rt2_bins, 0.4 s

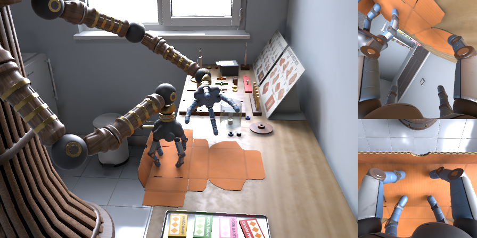R 601 3 21, 0 0 -100, 69 72 0, 93, tips 0 -56 179, 56 0 178, 0 56 179, -56 0 179. L 768 175 137, 18 -94 -28, 17 31 -94, 195, tips 0 110 179, 110 0 179, 0 -110 179, -110 0 179. Base. Camera 798 -1160 799, -12 88 -45, 99 11 -3

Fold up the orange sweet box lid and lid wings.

0 126 128 130 128 104 128 127 128 128 128 128 128 128 127 129 128 127 128 128 129 122 115 128 128 128 0 128 128 128 128 128 128 128 128 128 128 128 128 128 128 128
